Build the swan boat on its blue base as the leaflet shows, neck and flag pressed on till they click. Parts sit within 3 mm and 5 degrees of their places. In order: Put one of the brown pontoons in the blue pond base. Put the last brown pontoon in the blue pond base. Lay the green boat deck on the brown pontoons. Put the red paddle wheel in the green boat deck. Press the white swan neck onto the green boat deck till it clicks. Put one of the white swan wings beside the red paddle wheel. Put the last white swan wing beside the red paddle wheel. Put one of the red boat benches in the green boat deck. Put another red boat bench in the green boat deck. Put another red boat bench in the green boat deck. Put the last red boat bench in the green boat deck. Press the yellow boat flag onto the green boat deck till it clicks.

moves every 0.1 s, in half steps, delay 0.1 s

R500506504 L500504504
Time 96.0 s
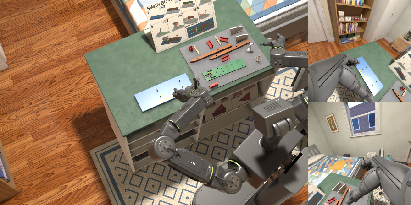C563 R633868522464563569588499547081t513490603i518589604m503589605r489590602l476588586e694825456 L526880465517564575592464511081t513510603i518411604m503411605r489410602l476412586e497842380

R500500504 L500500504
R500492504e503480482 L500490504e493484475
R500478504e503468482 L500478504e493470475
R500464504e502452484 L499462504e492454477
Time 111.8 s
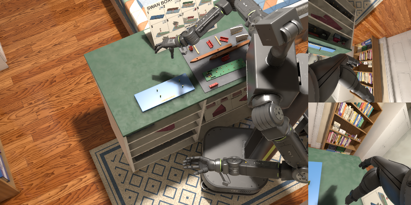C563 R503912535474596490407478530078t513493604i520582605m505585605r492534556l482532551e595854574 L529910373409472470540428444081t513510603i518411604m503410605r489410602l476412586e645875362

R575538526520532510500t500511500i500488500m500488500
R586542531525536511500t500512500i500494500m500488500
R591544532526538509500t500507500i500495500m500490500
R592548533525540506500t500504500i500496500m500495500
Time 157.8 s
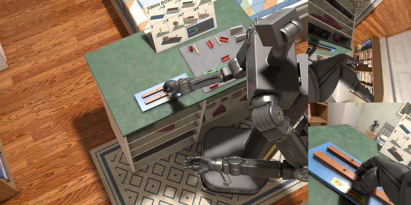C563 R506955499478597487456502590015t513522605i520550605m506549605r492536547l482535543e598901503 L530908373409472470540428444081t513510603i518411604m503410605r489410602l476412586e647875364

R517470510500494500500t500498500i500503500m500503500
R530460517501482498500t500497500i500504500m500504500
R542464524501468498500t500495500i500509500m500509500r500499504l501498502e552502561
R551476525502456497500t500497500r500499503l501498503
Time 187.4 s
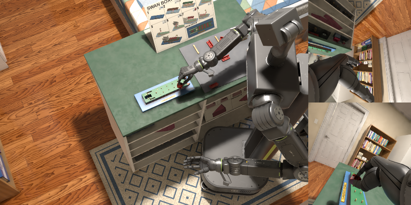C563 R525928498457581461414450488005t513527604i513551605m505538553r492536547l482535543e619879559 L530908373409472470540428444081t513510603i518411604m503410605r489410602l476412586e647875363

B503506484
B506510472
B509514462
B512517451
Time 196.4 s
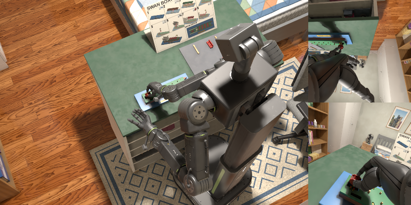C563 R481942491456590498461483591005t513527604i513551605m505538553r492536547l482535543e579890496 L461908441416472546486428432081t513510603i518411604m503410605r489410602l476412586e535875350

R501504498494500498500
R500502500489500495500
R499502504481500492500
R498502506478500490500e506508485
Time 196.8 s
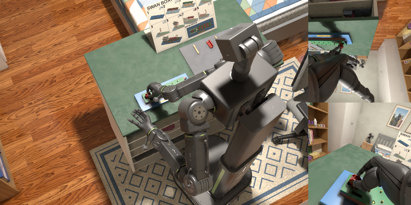C563 R481942491456590496461486591005t513527604i513551605m505538553r492536547l482535543e579890496 L461908441416472546486428432081t513510603i518411604m503410605r489410602l476412586e535875350

R497504508477500491500e511518464
R499506509481500492500e513522450
R501510508486500495500e508514464
R503514507
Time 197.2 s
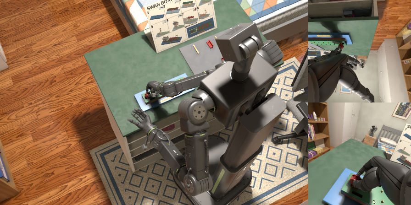C563 R480943492462591484460499592005t513527604i513551605m505538553r492536547l482535543e580892492 L461908441416472546486428432081t513510603i518411604m503410605r489410602l476412586e534875350

R502514504
R502516501
R503512500
R501512498
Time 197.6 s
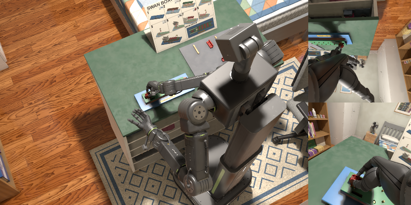C563 R480945493463591481460503592005t513527604i513551605m505538553r492536547l482535543e581893489 L461908441416472546486428432081t513510603i518411604m503410605r489410602l476412586e534875350

R503510500
R503510500e495498507
R502510501e497496508
R502510501e496496509
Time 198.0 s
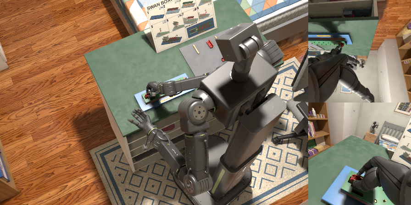C563 R480946492463591481460503592005t513527604i513551605m505538553r492536547l482535543e580893489 L461908441416472546486428432081t513510603i518411604m503410605r489410602l476412586e534875350

R502508501
hold
hold
Rt502511497i501492498r499501499
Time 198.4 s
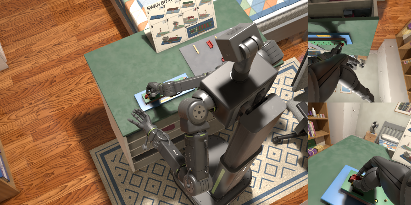C563 R480947492463591481460502592005t513527604i513551605m505538553r492536547l482535543e580892490 L461908441416472546486428432081t513510603i518411604m503410605r489410602l476412586e534875350

hold
hold
Rt501505499i501495499
Rt500499500i500499500r501500500
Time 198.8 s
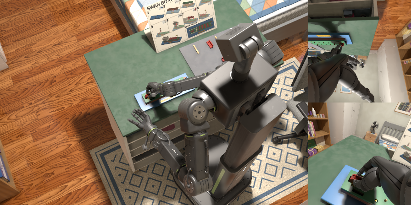C563 R480947492463591482460502592004t513527604i513551605m505538553r491536547l482535542e580892490 L461908441416472546486428432081t513510603i518411604m503410605r489410602l476412586e534875350

R502500501t500499500i500501500
R504496501t500498500
R512478504t500498500i500502500e517508500
R526460511t500497500i500503500e536516501
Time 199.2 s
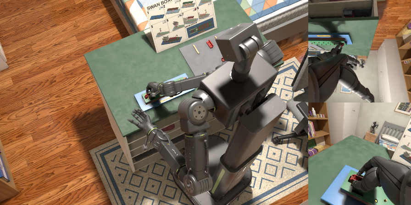C563 R480947493463591482460502592007t513525604i513553605m505538553r492536547l482535542e580892490 L461908441416472546486428432081t513510603i518411604m503410605r489410602l476412586e534875350

R557448523500504503500t500497500i500504500m500500501r500499501l500500501e569526507
R591450537500508503500m500498503r499500503l501498502e597530514
R619462547499512504500t500498500i500502500m500499506r499499503l500499503
R633474551498514506500m500499506r500498506l501498504
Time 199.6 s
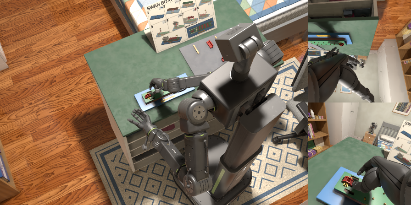C563 R487940496462591482462502592012t513522604i513556605m505537554r492536548l482534543e589896491 L461908441416472546486428432081t513510603i518411604m503410605r489410602l476412586e534875350

R638484550498514506500i500501500m500500505l500499505
R638488550498514506500m500501503r500500503
R638490550498514506500m500500502r500500502e637494513
R638492550500514507500m500500502r500500502e638488499
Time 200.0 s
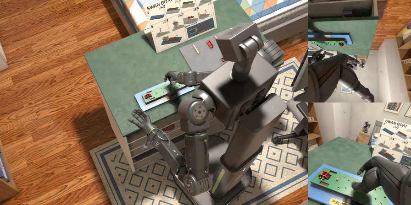C563 R509936504457589484469502595014t513521604i513558606m505536561r492534554l482532549e611899495 L461908441416472546486428432081t513510603i518411604m503410605r489410602l476412586e534875350

R638500550500514507500l500500501e635488460
R632502549501514506500e627484445
R617500543501512506500e613464499
R606502537501510506500e600424594
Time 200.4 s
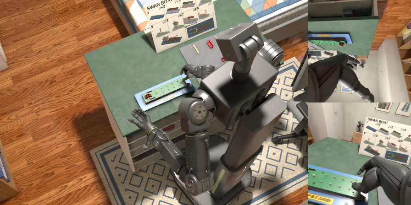C563 R531933513453587487476502597014t513521604i513558606m505536563r492534556l482532550e633897492 L461907441416472546486428432081t513510603i518411604m503410605r489410602l476412586e535875350

R603502541501510506500e592406623
R616504547499512504500e596398597
R628504551498514503500
R634500550498514506500
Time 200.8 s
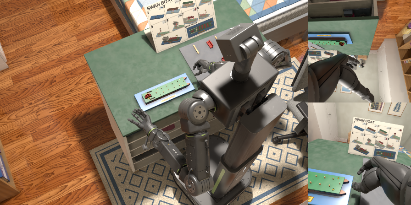C563 R548931520449586491482500598014t513521604i513558606m505536563r492534556l482532550e649884506 L461907441416472546486428432081t513510603i518411604m503410605r489410602l476412586e535875350

R636498549498514506500
R634500552500512507500
R632500556500512507500
R630502562500510507500
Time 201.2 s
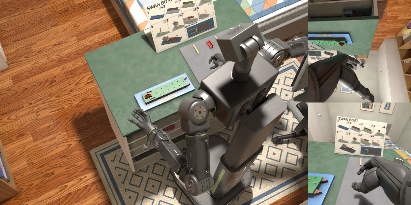C563 R570929528446584494490501600014t513521604i513558606m505536563r492534556l482532550e666866510 L461907441416472546486428432081t513510603i518411604m503410605r489410602l476412586e535875350

R628502565500508507500
R625504568500506507500
R625504568500506507500
R624504570500506507500
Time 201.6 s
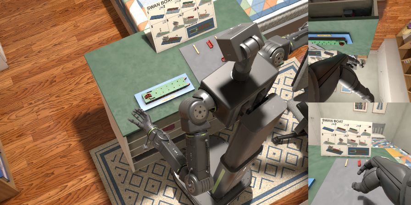C563 R591928539442581497495500600014t513521604i513558606m505536563r492534556l482532550e673845516 L461907441416472546486428432081t513510603i518411604m503410605r489410602l476412586e535875350

R624504570501506508500
R624504570500506510500
R624502570500506510500
R627502570499506509500
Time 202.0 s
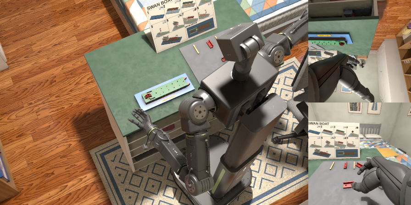C563 R612927551438578499498500600014t513521604i513558606m505536563r492534556l482532550e671829523 L461907441416472546486428432081t513510603i518411604m503410605r489410602l476412586e535875350

R624506570501508508500
R618524568501508508500
R606550562501506508500
R574590544
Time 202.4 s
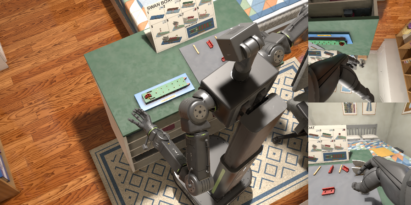C563 R632926563434575501501500600014t513521604i513558606m505536563r492534556l482532550e669825524 L461907441416472546486428432081t513510603i518411604m503410605r489410602l476412586e535875350

R542616527500504503500
R515616510
R499594504
R493560500
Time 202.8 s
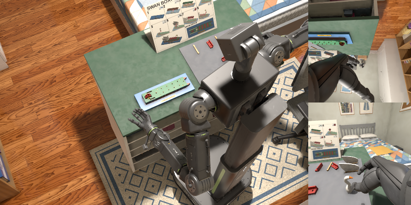C563 R642940569432573501502500600014t513521604i513558606m505536563r492534556l482532550e674844515 L462907441416472546487428432081t513510603i518411604m503410605r489410602l476412586e535875350

hold
hold
hold
hold
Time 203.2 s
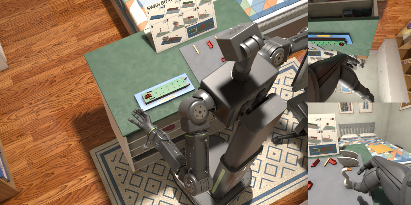C563 R641947569432573502503500600014t513521604i513558606m505536563r492534556l482532550e673853512 L461908441416472546486428432081t513510603i518411604m503410605r489410602l476412586e534875350

hold
hold
hold
R496508499
